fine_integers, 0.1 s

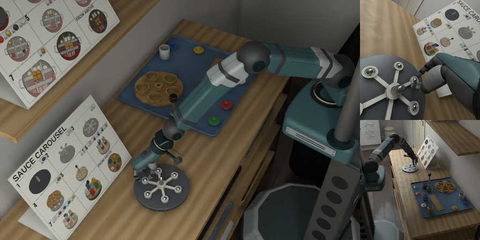R 458 554 41, 0 0 -100, 60 80 0, 11, tips 16 27 125, 15 63 126, 6 44 65. Base. Camera -294 1330 1473, 42 -55 -73, -79 -61 0
45759,55389,4110,-9985,-29775,-20,1128,1560,2740,12475,1516,6323,12603,647,4413,6526,0,0,0

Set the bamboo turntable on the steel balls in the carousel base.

45885,55252,4787,-9998,-29780,-14,2934,1560,1640,12375,1516,7724,12503,645,4216,6889,28,0,3
